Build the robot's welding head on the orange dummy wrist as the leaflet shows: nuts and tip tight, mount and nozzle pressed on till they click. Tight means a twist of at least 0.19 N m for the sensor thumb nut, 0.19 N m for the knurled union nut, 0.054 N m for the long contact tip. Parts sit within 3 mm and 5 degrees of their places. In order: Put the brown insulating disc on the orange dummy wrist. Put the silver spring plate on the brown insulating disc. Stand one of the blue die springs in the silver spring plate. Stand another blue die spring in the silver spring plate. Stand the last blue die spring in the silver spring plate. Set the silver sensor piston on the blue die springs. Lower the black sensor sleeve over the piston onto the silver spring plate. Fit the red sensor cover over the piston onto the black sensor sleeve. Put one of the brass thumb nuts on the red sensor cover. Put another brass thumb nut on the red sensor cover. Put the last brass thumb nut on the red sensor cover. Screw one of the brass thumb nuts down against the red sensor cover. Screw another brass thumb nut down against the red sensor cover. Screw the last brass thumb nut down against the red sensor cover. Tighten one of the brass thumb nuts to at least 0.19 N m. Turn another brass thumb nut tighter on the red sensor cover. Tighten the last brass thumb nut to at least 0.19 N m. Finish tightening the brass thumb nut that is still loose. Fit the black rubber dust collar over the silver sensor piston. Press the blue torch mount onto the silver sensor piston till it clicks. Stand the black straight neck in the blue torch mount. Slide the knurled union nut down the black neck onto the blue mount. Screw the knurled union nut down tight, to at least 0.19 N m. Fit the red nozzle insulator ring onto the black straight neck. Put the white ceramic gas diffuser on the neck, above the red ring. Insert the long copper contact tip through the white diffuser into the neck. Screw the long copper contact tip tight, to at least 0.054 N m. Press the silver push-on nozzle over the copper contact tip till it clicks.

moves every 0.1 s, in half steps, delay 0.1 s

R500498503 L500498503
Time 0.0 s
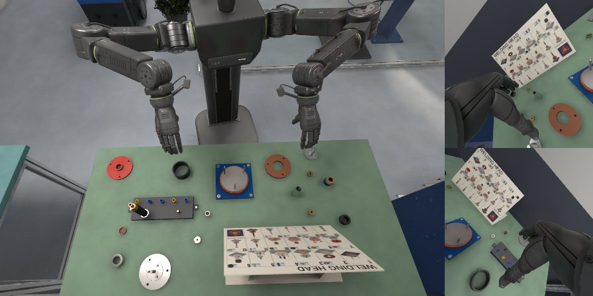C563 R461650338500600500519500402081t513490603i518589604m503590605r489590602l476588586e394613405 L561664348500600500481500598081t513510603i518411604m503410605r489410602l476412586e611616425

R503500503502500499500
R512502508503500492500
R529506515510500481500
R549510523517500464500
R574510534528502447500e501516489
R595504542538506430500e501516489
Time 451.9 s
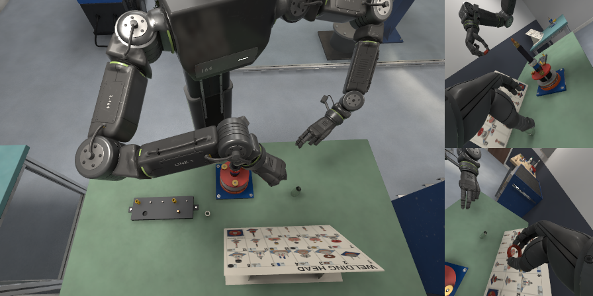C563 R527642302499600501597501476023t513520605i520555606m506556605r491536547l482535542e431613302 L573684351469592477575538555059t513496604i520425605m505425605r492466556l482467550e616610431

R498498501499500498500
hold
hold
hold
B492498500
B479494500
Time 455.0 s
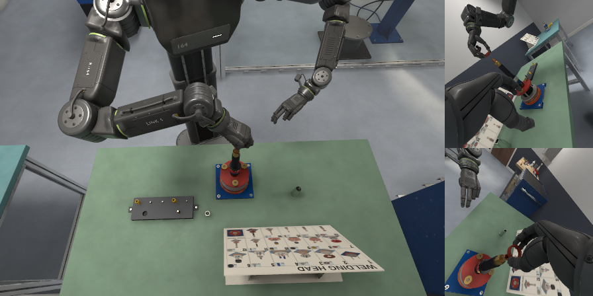C563 R508646329500600501597500477023t514521604i520556606m505557605r491536547l482535542e411614329 L553684378469592477574538555059t513496604i520425605m505425605r492466556l482467550e596610458

R497518503500500500500
hold
R498502501
hold
hold
hold
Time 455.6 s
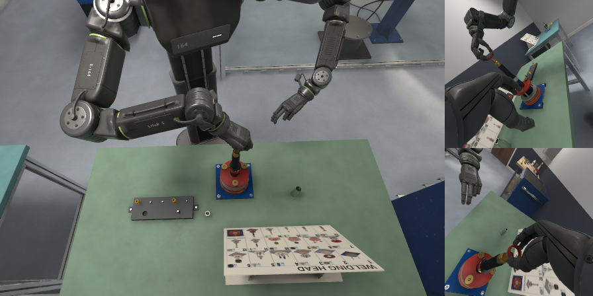C563 R508649329500600501597501477023t514521604i520556606m505557605r491536547l482535542e411616330 L553684378469592477574538555059t513496604i520425605m505425605r492466556l482467550e596610458

R496498501
R494498500
Rt500512497
R494498500
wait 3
R497506505497500500500
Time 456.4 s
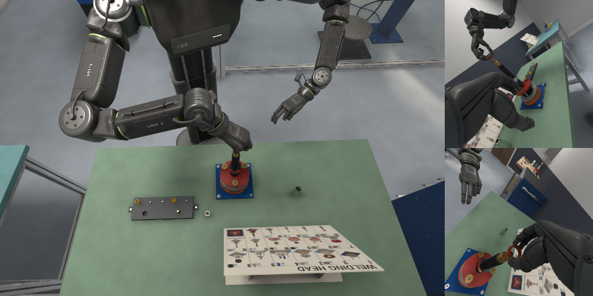C563 R507649329500600501597501477023t513521604i520556606m505557605r491536547l482535542e411616330 L553684378469592477574538555059t513496604i520425605m505425605r492466556l482467550e596610458

R495514507494500500500
R495520507
R497522505496500501500
R497524503
R498524501
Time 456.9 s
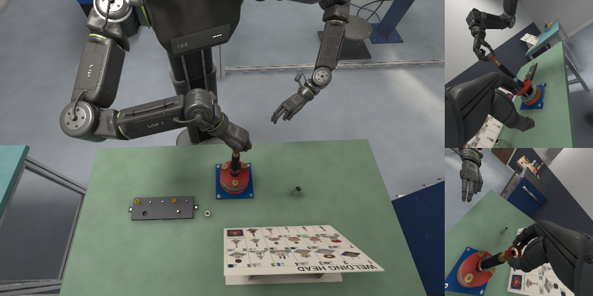C563 R507651330500600498597500477023t513521604i520556606m505557605r491536547l482535542e410618331 L553684378469592477574538555059t513496604i520425605m505425605r492466556l482467550e596610458

R498524501
R498522501
R497522503
R497520503m501494498
R497514503
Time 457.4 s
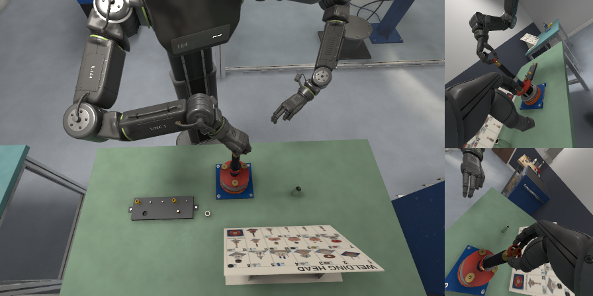C563 R507656330499600498597500477023t513521604i520556606m505557605r491536547l482535542e410620332 L553684378469592477574538555059t513496604i520425605m505425605r492466556l482467550e596610458

hold
hold
R497500500
hold
hold
R497512503
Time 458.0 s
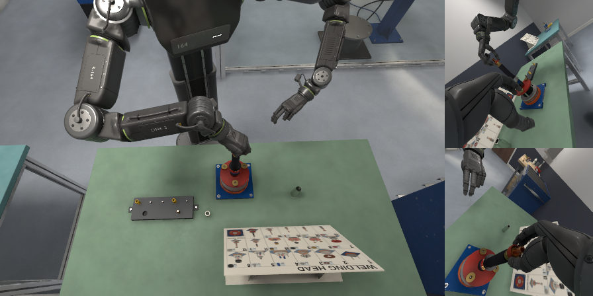C563 R507658330499600498597501477023t513520604i520556606m506557605r491536547l482535542e410621332 L553684378469592477574538555059t513496604i520425605m505425605r492466556l482467550e596610458

R497524503
R497530503
R497526503
R497518503
Rt502513497
